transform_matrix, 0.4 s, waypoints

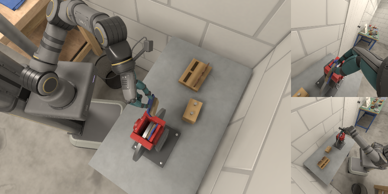R 501 -77 363, 55 -10 -83, -18 -98 0, 6, tips 14 25 105, 13 50 106, 5 38 53. Base. Camera 554 -234 846, -12 33 -94, 99 12 -9
matrix: 0.816 -0.179 0.550 0.501 -0.150 -0.984 -0.098 -0.077 0.558 -0.003 -0.830 0.363; gripper: 0.006; thumb: 0.014 0.025 0.105; index: 0.013 0.050 0.106; middle: 0.005 0.038 0.053
base: 0.000 0.000 0.000

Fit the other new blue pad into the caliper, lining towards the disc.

matrix: 0.694 -0.422 0.583 0.475 -0.322 -0.907 -0.272 -0.130 0.644 0.000 -0.765 0.361; gripper: 0.000; thumb: 0.016 0.039 0.101; index: 0.016 0.035 0.101
